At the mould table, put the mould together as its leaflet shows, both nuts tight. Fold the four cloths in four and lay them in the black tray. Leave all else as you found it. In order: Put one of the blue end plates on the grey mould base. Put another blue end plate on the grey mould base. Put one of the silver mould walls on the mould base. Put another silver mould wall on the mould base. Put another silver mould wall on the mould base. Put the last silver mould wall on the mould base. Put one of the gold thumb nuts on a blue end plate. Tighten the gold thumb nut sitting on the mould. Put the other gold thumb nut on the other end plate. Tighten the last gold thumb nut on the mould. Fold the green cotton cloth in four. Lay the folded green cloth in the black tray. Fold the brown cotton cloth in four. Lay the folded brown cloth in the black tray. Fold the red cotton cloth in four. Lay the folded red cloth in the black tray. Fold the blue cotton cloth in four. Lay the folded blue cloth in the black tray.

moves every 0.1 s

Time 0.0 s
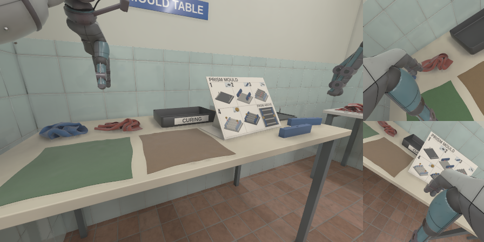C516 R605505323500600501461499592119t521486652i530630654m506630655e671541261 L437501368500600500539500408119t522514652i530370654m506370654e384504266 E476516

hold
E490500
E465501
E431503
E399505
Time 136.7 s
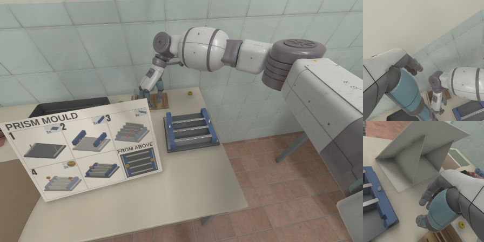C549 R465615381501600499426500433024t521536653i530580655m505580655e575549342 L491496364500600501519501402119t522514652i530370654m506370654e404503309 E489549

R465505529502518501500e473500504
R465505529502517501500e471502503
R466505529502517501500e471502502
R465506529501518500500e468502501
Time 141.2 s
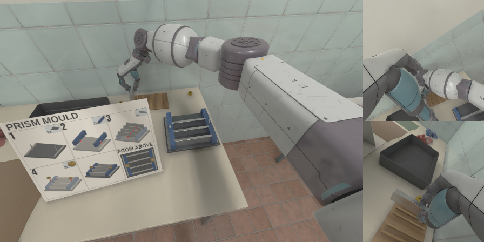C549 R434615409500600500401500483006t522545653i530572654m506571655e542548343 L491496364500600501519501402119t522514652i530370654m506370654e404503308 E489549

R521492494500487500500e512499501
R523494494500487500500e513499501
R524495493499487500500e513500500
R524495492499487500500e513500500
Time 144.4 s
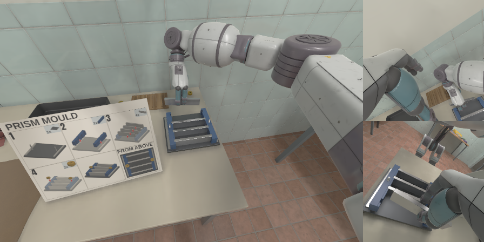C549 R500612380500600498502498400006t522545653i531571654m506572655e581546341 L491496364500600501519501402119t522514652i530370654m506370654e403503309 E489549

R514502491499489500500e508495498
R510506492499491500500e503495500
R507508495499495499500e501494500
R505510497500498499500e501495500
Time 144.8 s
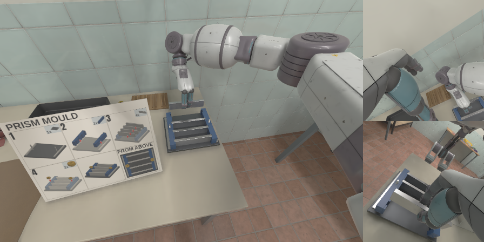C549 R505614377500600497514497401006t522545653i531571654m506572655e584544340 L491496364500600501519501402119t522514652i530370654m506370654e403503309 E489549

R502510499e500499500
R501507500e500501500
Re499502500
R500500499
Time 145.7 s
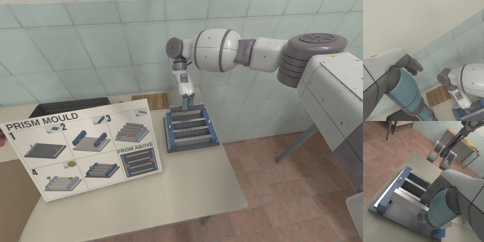C549 R505619377500600497514497401006t522545653i531571654m506572655e583545340 L491496364500600501519501402119t522514652i530370654m506370654e403503308 E489549

R499501499
R499502498500499502500
R499502498500499502500
R500502499500499502500
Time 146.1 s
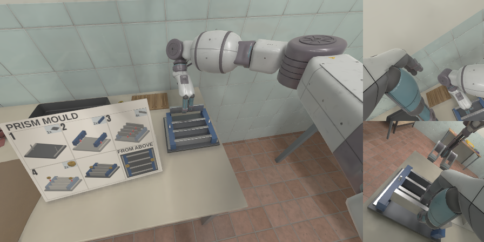C549 R505620376498600497516497401006t522545653i531571654m506572655e584546340 L491496364500600501519501402119t522514652i530370654m506370654e403503309 E489549

R500501499500499501500
R500500499500499501500
hold
hold
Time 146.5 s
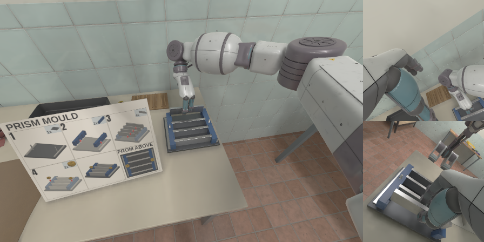C549 R505621376497600497517497402006t522545653i531571654m506572655e584547340 L491496364500600501519501402119t522514652i530370654m506370654e403503309 E489549

hold
R500498500499500500500
hold
R500499500499499501500
R500500500
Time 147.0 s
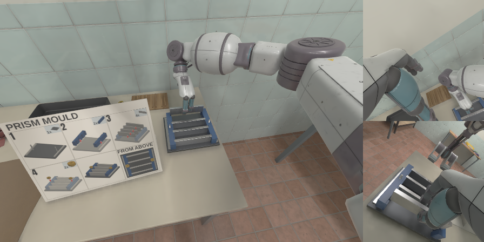C549 R505622376496600496518496402006t522545653i531571654m506572655e584547340 L491496364500600501519501402119t522514652i530370654m506370654e403503308 E489549

R501501499500500501500
R501500499500500501500
R502499500500500501500
R502498500
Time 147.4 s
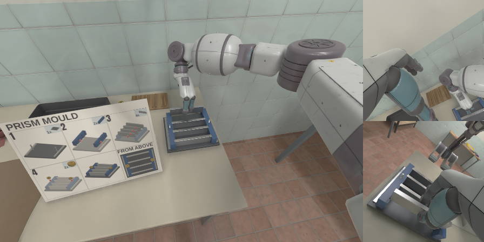C549 R505622376495600495518496402006t522545653i531571654m506572655e585548339 L491496364500600501519501402119t522514652i530370654m506370654e403503309 E489549

R502499500e502497500
R501499500500500499500m501489495e499497501
R500500500e497498501
R499500500500500498500e496499501
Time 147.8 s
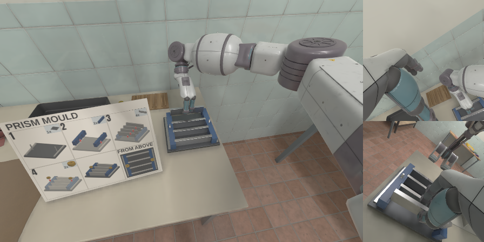C549 R506623376495600495518496402006t522545653i531571654m506572655e585547340 L491496364500600501519501402119t522514652i530370654m506370654e404503308 E489549

R499502499501500497500e495499501
R499503499501500497500e494500502
R499501500501500498500
hold
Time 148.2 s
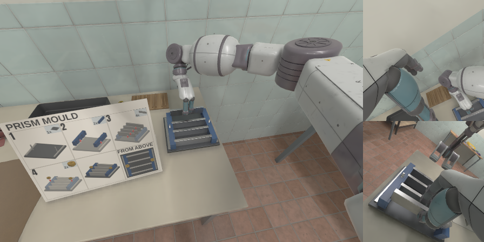C549 R505624376499600496518496402006t522545653i531571654m506571655e583548340 L491496364500600501519501402119t522514652i530370654m506370654e403503308 E489549

hold
hold
R500499499
R500501499
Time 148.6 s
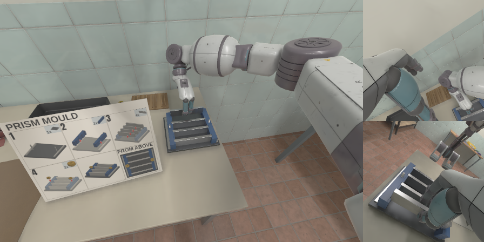C549 R505625376499600496518497402006t522545653i531571654m506571655e583548340 L491496364500600501519501402119t522514652i530370654m506370654e403503309 E489549

R500503500
R500505500
R500506499
R500507499
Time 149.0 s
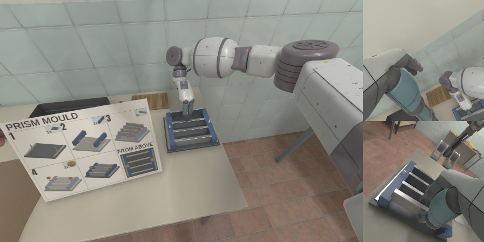C549 R505627376499600496518497402006t522545653i531571654m506571655e582549340 L491496364500600501519501402119t522514652i530370654m506370654e403503308 E489549

R500506500
R500506500
R500505499
R500504499
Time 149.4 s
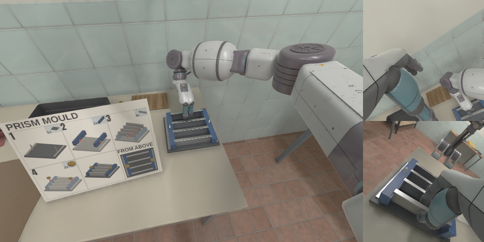C549 R505631376499600496518497402006t522545653i531571654m506571655e582551340 L491496364500600501519501402119t522514652i530370654m506370654e403503308 E489549

R500502500
R500501500
hold
hold
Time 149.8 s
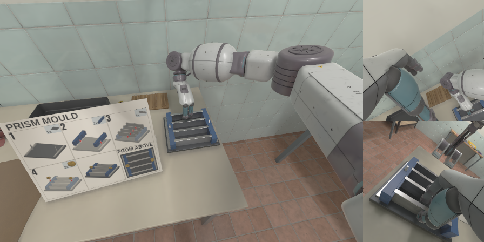C549 R505632376499600496518497402006t522545653i531571654m506571655e582552340 L491496364500600501519501402119t522514652i530370654m506370654e403503309 E489549

hold
R500500499t502518494i499488495m500492496
Rt501506499i500496499m500497499
Rt500499500i500501500m500501500
hold
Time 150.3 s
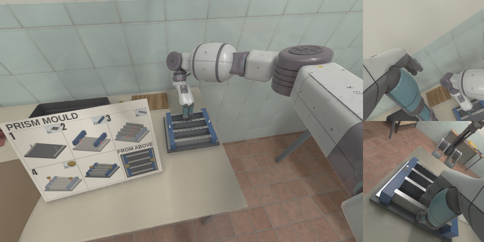C549 R505632376499600497518497402008t522543653i531572655m506572655e582552340 L491496364500600501519501402119t522514652i530370654m506370654e403503309 E489549

Ri500501500m500501500
Rt500500499i500501500m500501500
R500500500t500498500i500503500m500503500
Rt500493500i500507500m500509500
Rt500493500m500510499
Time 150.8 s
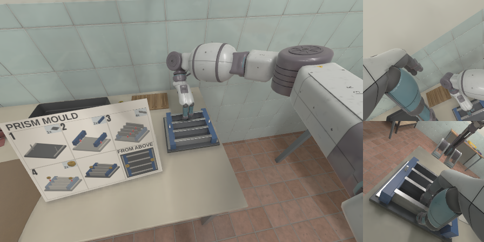C549 R505632376499600496518497402014t522540653i531576655m506574654e582552340 L491496364500600501519501402119t522514652i530370654m506370654e403503309 E489549

Rt500495500i499504500m500511499
Rm499511501
Rm499511502
Rm499512503
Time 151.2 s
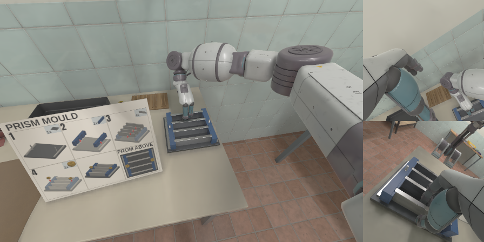C549 R505632377499600496517496402023t522535653i530580655m506577652e581552340 L491496364500600501519501402119t522514652i530370654m506370654e403503308 E489549

hold
Rm499512504
Rm499513504
Rm499513504
hold
Rm500513504
R500501496501500499500
Rm500513504
